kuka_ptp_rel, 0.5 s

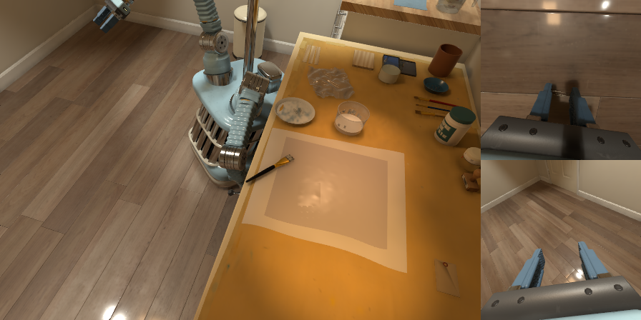R joints -22 3 5 97 135 -39 34, 579 -128 898, 81 12 -57, 14 -99 0, 60. L joints 47 89 -25 102 -25 -29 106, 174 412 35, 3 0 -100, -81 -59 -2, 32. Torso joints 229. Camera 734 1226 1580, -35 -56 -75, -88 47 5

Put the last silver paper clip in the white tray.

R: PTP_REL {A1 -0.02, A2 -0.04, A3 0.02, A4 -0.08, A5 0.05, A6 -0.10, A7 -0.06}
L: PTP_REL {A1 -11.52, A2 -5.58, A3 5.87, A4 -1.33, A5 14.72, A6 11.65, A7 8.01}
L: GRIP(31.0)
